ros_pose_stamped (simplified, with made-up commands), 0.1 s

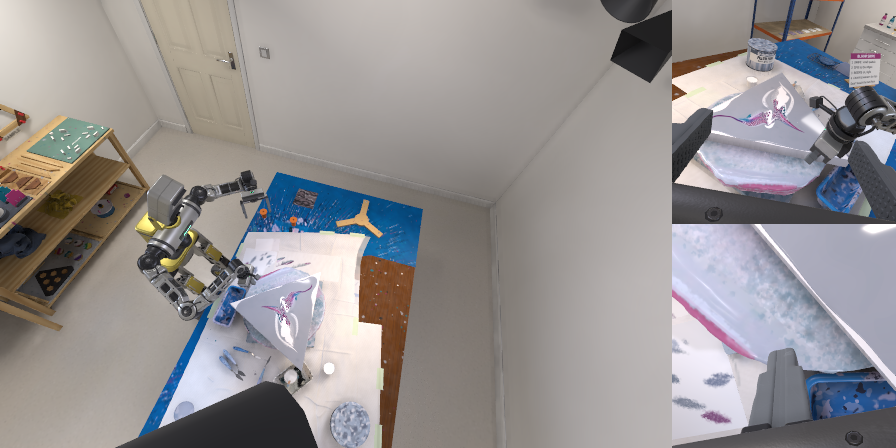R 494 -96 931, 22 8 -97, 16 -99 -4, 0. L 449 162 1218, 58 -76 -29, -79 -61 1, 110. Base. Camera 986 -613 2489, -9 55 -83, 96 27 7
right_pose: {position: {x: 0.4943, y: -0.0956, z: 0.9315}, orientation: {x: -0.990, y: -0.078, z: -0.112, w: 0.029}}
right_gripper: {position: 0.0000}
left_pose: {position: {x: 0.4493, y: 0.1619, z: 1.2180}, orientation: {x: 0.723, y: -0.351, z: 0.532, w: 0.265}}
left_gripper: {position: 0.1100}
base: {forward: 0.0000, left: 0.0000, turn_left: 0.000}

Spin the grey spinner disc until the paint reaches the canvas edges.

right_pose: {position: {x: 0.5008, y: -0.1829, z: 0.9025}, orientation: {x: -0.991, y: -0.064, z: -0.116, w: 0.003}}
right_gripper: {position: 0.0001}
left_pose: {position: {x: 0.4489, y: 0.1604, z: 1.2184}, orientation: {x: 0.723, y: -0.352, z: 0.532, w: 0.265}}
base: {forward: -0.0001, left: -0.0001, turn_left: 0.000}
